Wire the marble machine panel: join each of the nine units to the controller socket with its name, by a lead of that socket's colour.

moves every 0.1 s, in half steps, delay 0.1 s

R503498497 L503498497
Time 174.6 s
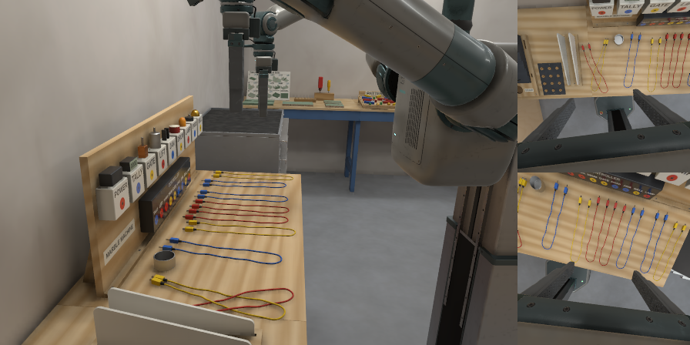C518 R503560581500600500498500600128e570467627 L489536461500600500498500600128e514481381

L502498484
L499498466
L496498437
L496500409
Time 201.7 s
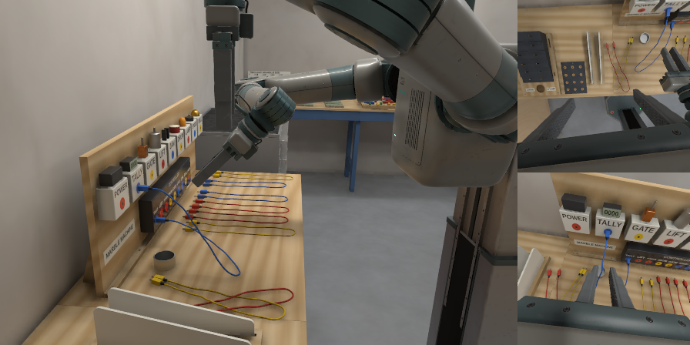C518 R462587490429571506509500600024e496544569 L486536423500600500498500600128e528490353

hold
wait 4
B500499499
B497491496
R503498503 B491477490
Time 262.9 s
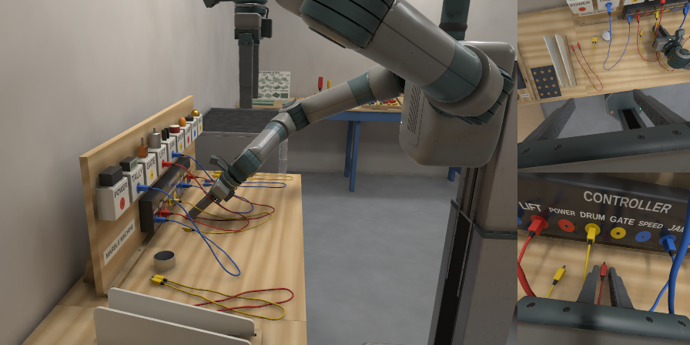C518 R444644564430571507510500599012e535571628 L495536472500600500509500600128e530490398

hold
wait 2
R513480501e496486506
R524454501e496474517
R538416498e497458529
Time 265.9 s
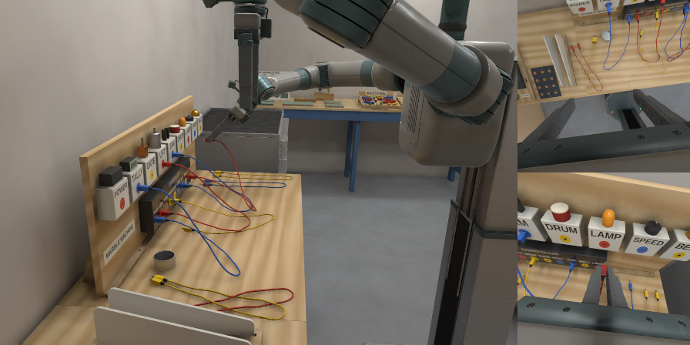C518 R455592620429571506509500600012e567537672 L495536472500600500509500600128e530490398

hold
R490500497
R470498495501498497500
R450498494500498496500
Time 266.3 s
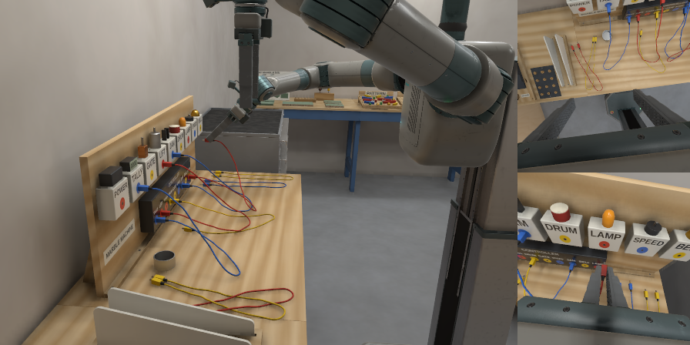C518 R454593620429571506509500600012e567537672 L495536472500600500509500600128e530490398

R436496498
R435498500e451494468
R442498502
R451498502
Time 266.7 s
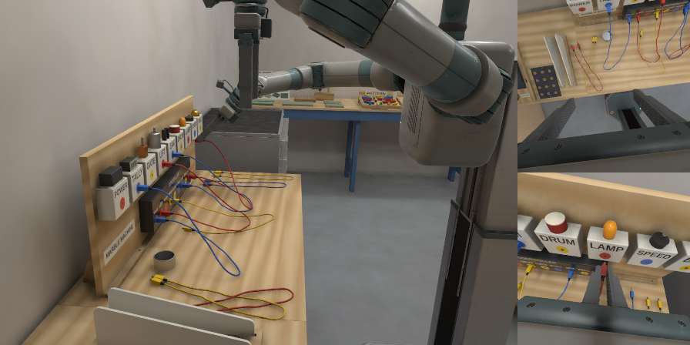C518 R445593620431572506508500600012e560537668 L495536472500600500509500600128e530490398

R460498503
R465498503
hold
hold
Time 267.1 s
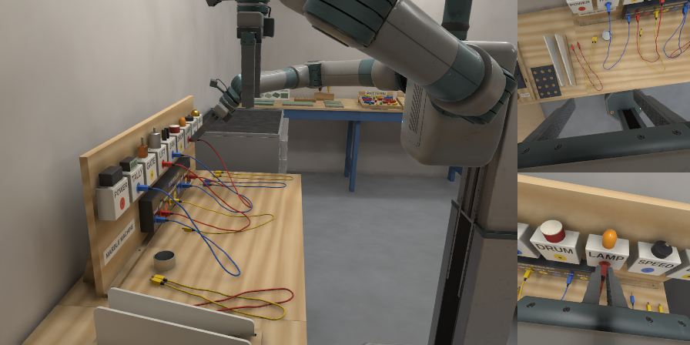C518 R440592620432573505508500600012e556536665 L496535472500600500509500600128e530490398

R484502502
hold
hold
R496500501
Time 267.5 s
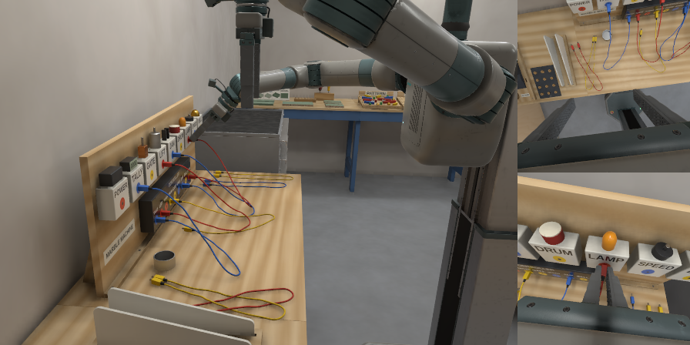C518 R440592620432573506508500600012e555536664 L496535472500600500509500600128e530490398

R506498500
R508498499
hold
hold
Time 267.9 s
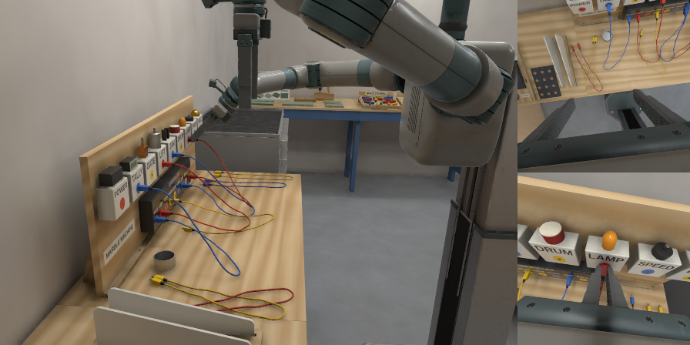C518 R440592620431572506508500600012e556536665 L494536472501600500508500600128e530490398

hold
hold
hold
R506498498500500500512
hold
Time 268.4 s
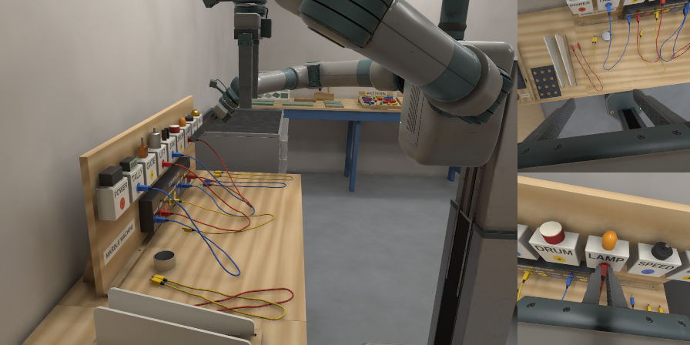C518 R440592620431572506508500600012e556537665 L495536472500600500509500600128e530490398

hold
hold
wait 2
R504496500
hold
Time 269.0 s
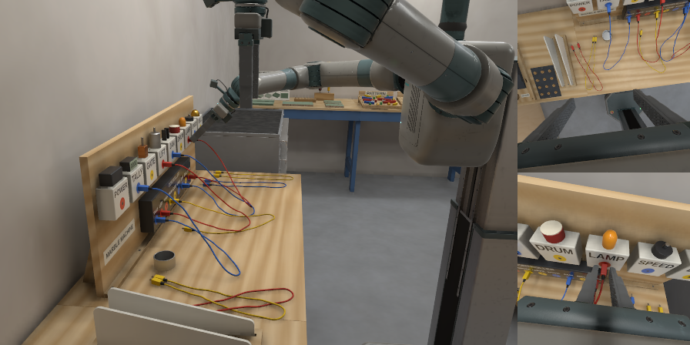C518 R440592620431572506508500600024e557537665 L495535472500600500509500600128e530490398

R509490501
R524476501
R543464515
R558462543500498500500
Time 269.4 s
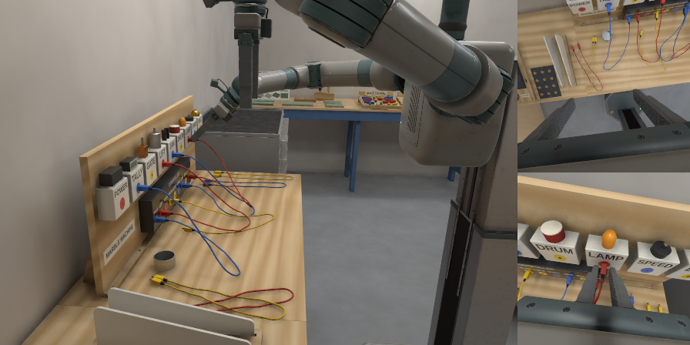C518 R441592620431572506508500600024e557536666 L495536472500600500509500600128e530490398

R563480570
R559514586500496500500
R546554581500496500500e569510537
R530590563501496502500e548526522
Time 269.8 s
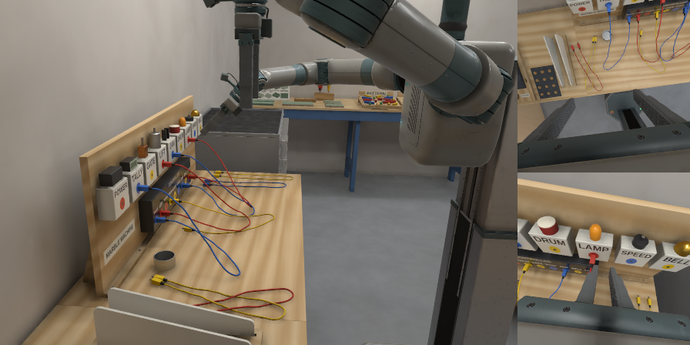C518 R450588629431572505508500600024e568534672 L495535472500600500509500600128e530490398

R520614544501496502500e528534510
R515624531501496502500
R513630527501496502500
R515630526501496502500
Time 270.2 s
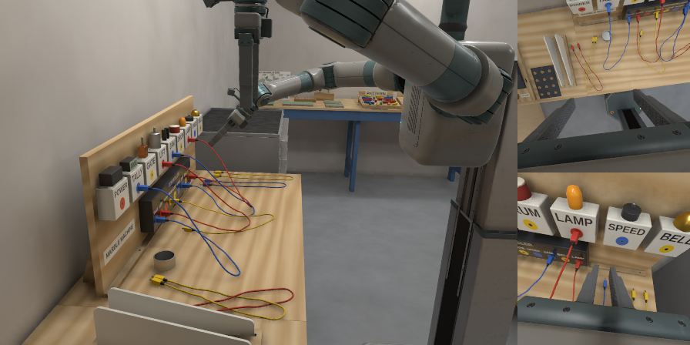C518 R454604638430571504505500600024e574539675 L495536472500600500509500600128e530490398

R510628526
R502622521498496501500
R493606514
R488584507500498500500
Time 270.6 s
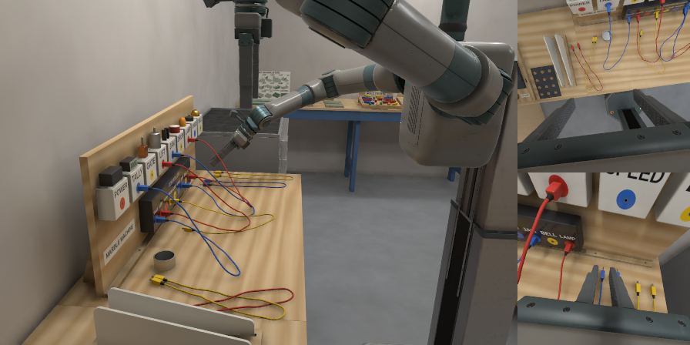C518 R455625642430571502503500600024e575548674 L495535472500600500509500600128e530490398

R490556502
hold
R499510498
hold
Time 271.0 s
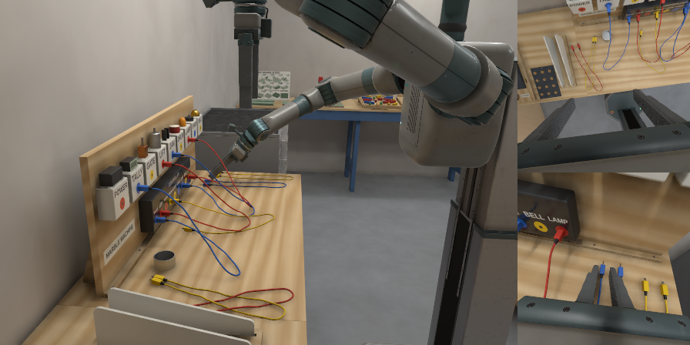C518 R453636643430571502502500600024e573554672 L495536472500600500509500600128e530490398

hold
hold
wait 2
R501496497
hold
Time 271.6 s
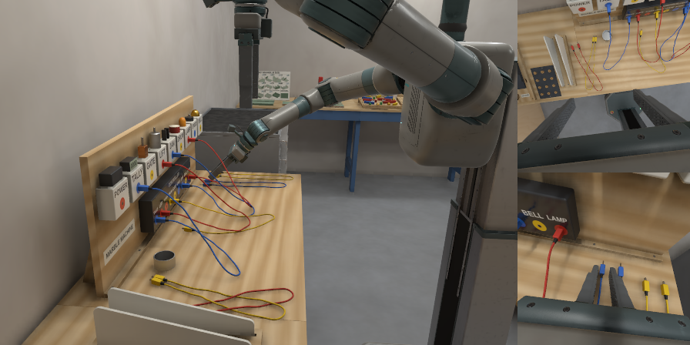C518 R453637643430571502502500600024e573554671 L495536472500600500509500600128e530490398

hold
R492508497
R486518497500498500500e477506486
R481530497e470512480
R481532497
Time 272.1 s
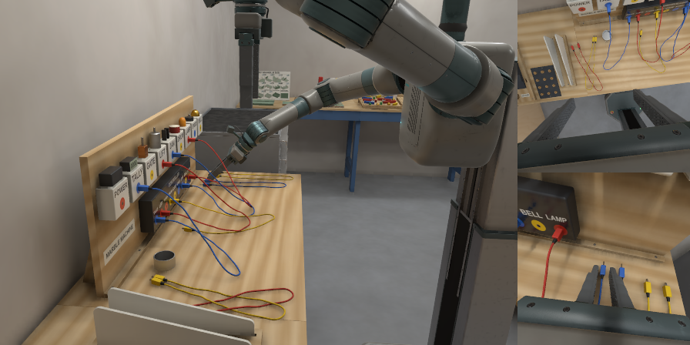C518 R451638643430571501502500600024e572555671 L495535472500600500509500600128e530490398

R484532498501498502500
R490528497
R496518500
hold
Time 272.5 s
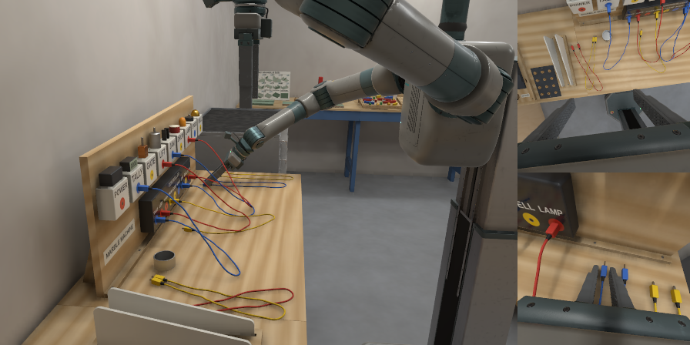C518 R449644643429571501501500600024e568557668 L495536472500600500509500600128e530490398

hold
hold
R501500497500500500476
hold
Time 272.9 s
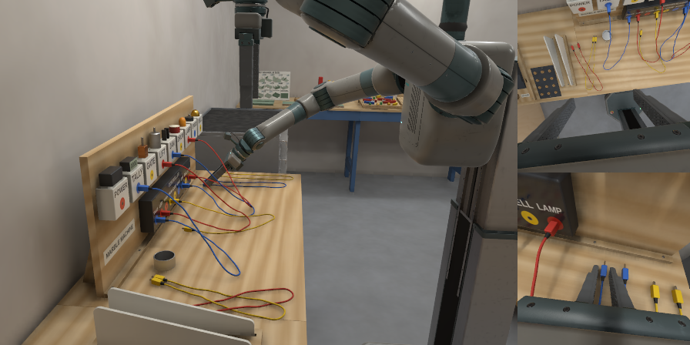C518 R449644643429571501501500600024e568558668 L495535472500600500509500600128e530490398

hold
R502500499
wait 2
R513478499
R523454497
R537416496
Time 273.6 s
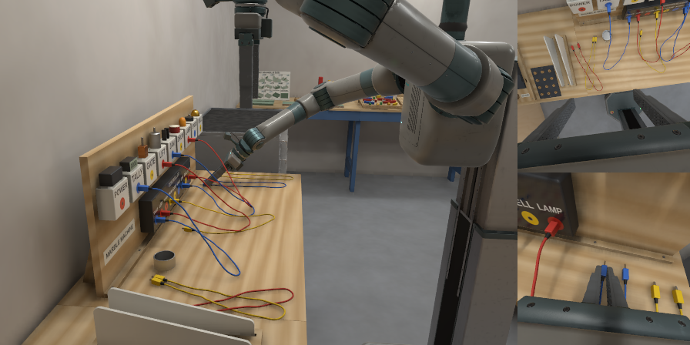C518 R449644643429571501501500600012e568558668 L495536472500600500509500600128e530490398

R550390495
R555372493500502500500e549434541
R555366493e550432538
R553364494e548432534
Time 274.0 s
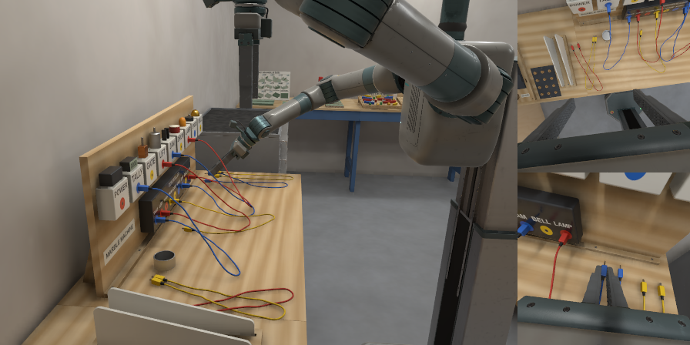C518 R455630642429570501501500600012e576550674 L495535472500600500509500600128e530490398

R553364494499502498500e549438530
R553364487e545442525
R551366477500502500500e538450519
R542380449500502500500e512462508
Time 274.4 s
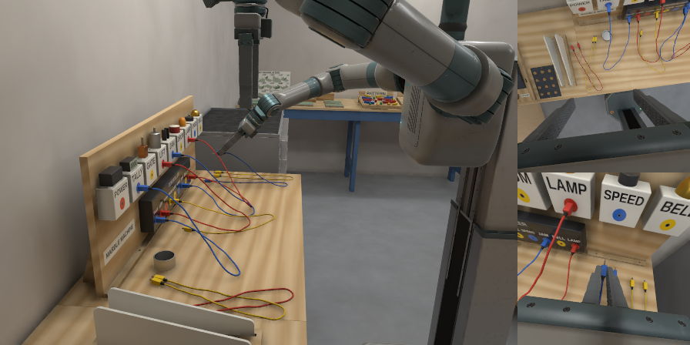C518 R463608641429571502503500600012e584540679 L495536472500600500509500600128e530490398

R531402416500502500500e484476498
R515436386e445490481
R503464367500502500500
R492484357500504500500
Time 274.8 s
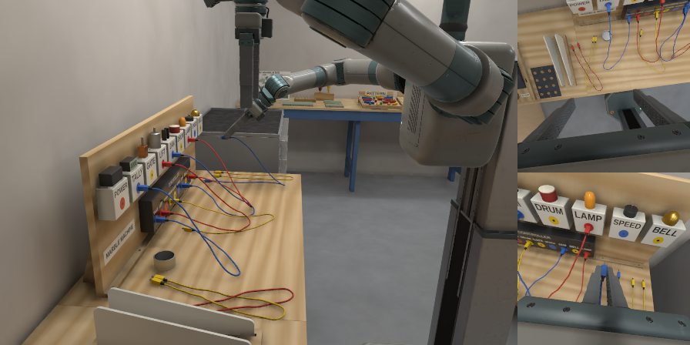C518 R469592631429571503504500600012e584535680 L495535472500600500509500600128e530490398

R490494353
R490496353
R491498355500502500500e382520427
R487506356e384522420
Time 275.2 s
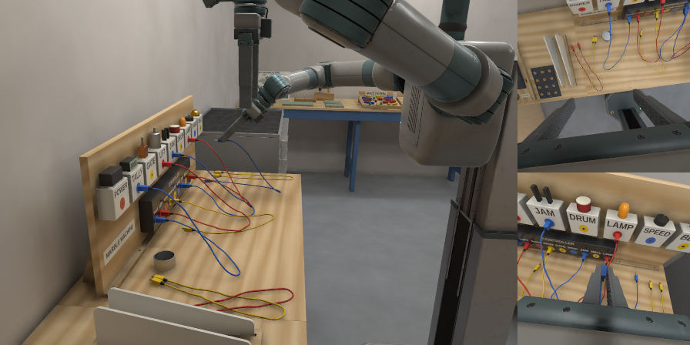C518 R467590609430571504506500600012e568538672 L495536472500600500509500600128e530490398

R481520361500502500500e383526409
R473552384500502500500e403540414
R464582411
R458608448500502500500
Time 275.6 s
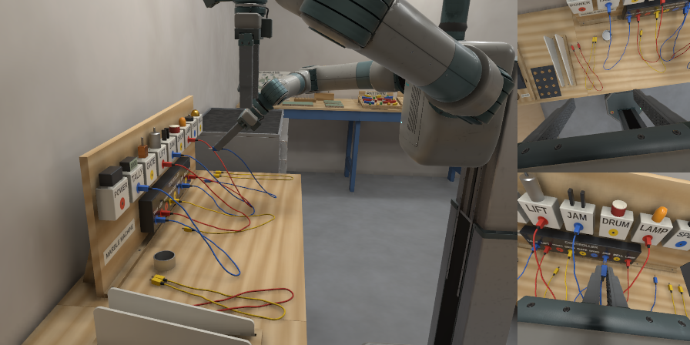C518 R464593587430571505507500600012e550542659 L495536472500600500509500600128e530490398

R456624477498502501500
R455628496e487572462
R458624504499502503500e493566466
R465604505
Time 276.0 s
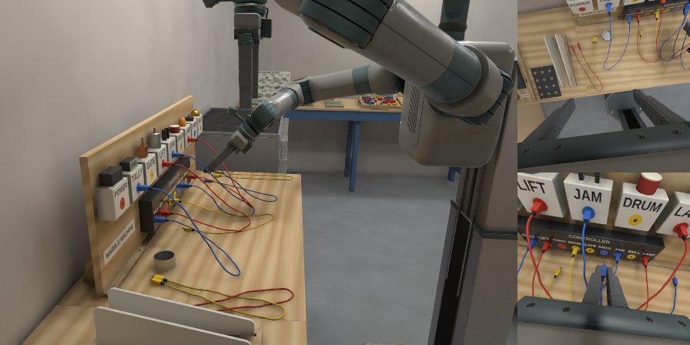C518 R457612580430571506508500600012e544553651 L495536472500600500509500600128e530490398

R474578504
R484546504
hold
hold
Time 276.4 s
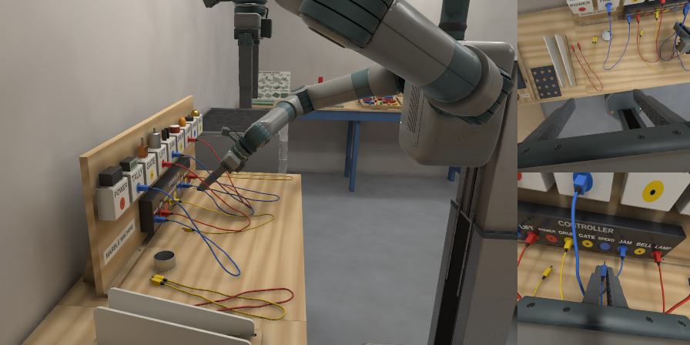C518 R452626581429571506509500600012e544560647 L495536472500600500509500600128e530490398

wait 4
R503498501
hold
R503498501
hold
hold
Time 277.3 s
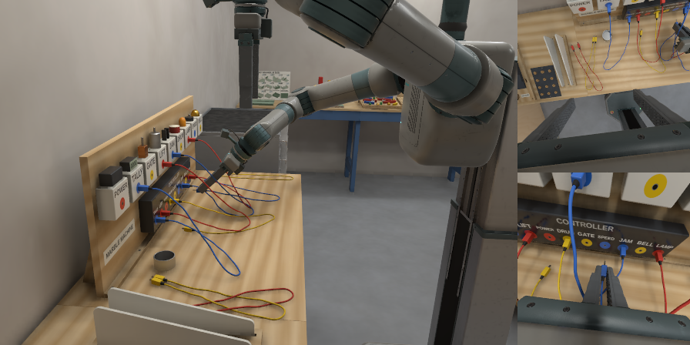C518 R451627581429571506509500600012e544560647 L495536472500600500509500600128e530490398

R485500500
R467500498
R452500498
R445498498
R449498501e474492472
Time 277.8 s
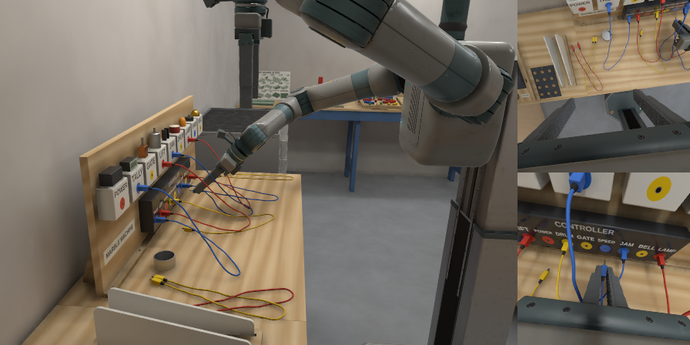C518 R447628581429571506509500600012e542561645 L495536472500600500509500600128e530490398

R453496502
R461498505
R465498503
R467498505
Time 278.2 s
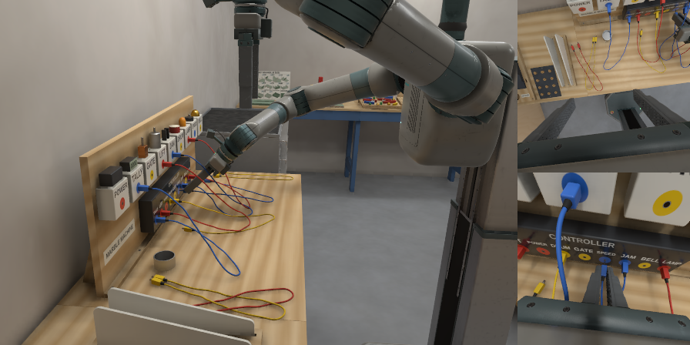C518 R439628581430571506509500600012e539559641 L495536472500600500509500600128e530490398

R465500505
R474500504
hold
hold
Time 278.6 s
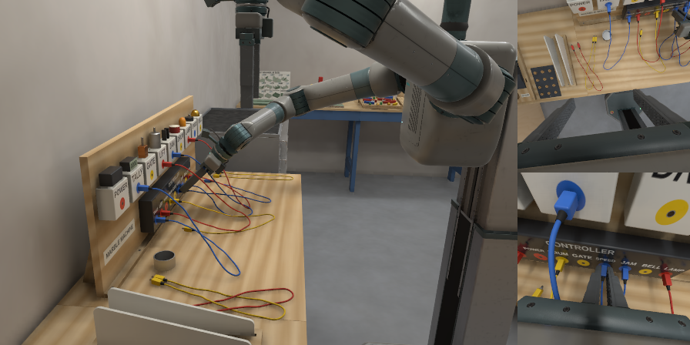C518 R436627581430571506508500600012e537559639 L496535472500600500509500600128e530490398

hold
R496498501
R507498501
R509496501
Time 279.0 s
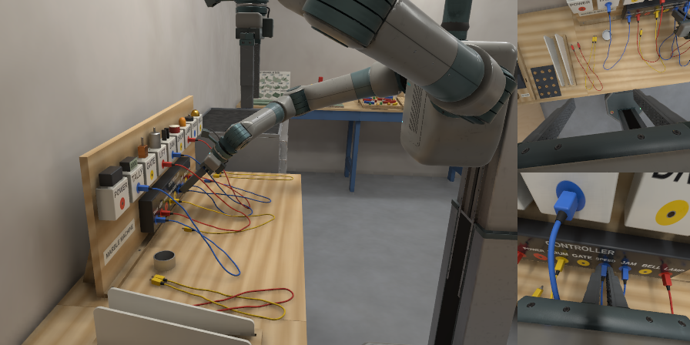C518 R436627581430571506509500600012e537559639 L496535472500600500509500600128e530490398

hold
hold
hold
hold
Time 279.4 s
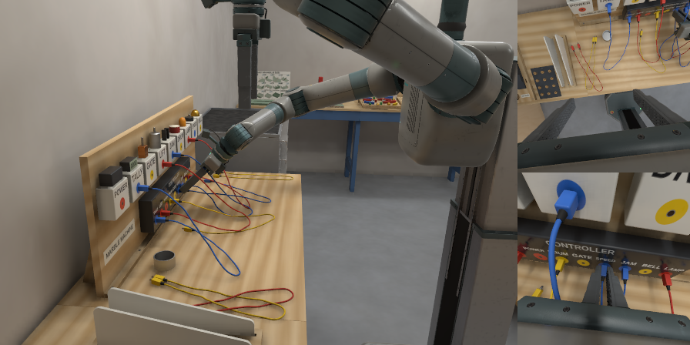C518 R436627581430571506509500600012e538559640 L495536472500600500509500600128e530490398

hold
R504496500
hold
R504496500
hold
R504496500500500500512
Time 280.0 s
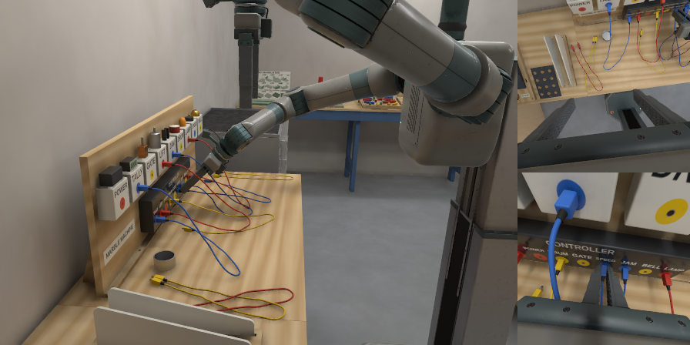C518 R436627581429571506509500600012e538560640 L495536472500600500509500600128e530490398

hold
hold
hold
R509494501
